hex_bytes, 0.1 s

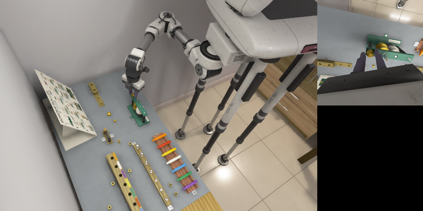R -47 937 752, 0 100 0, 81 0 -59, 27. Base. Camera 1056, 8 81 59, 100 -10 0

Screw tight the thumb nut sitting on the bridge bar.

8008008007FF7FF7EFFFF800800800
